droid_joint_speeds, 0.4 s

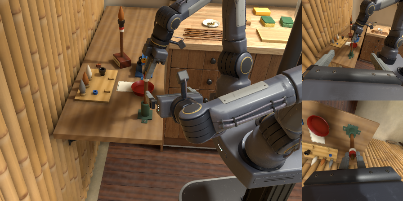R joints -26 8 -5 109 -26 54 22, 433 -138 205, 31 4 -95, -15 99 0, 20. L joints 17 9 7 97 49 84 72, 420 151 325, 5 -94 -33, -100 -5 -1, 110. Torso joints 501. Base. Camera 611 853 860, -16 -77 -61, -99 17 4

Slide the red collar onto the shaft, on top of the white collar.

[0.00, 0.00, 0.00, 0.00, 0.00, 0.00, 0.00, 0.61, 0.00, 0.00, 0.00, 0.00, 0.00, 0.00, 0.00, 0.00, 0.000, 0.000, 0.000, 0.000]
